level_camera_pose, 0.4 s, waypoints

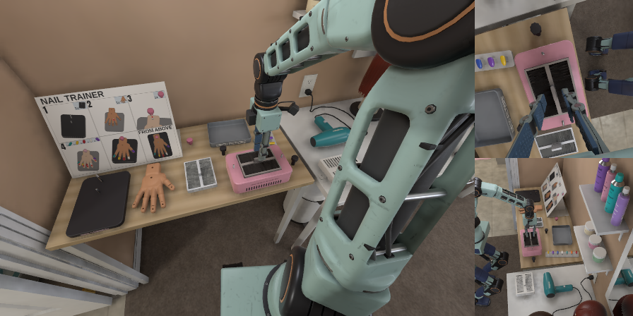R 78 468 450, 0 100 -1, 27 -1 -96, 36. Base. Camera 599, 0 75 66, 100 0 0
R519617363500600499527499404036 B500500500

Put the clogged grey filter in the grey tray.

R519625363499600499528499404036
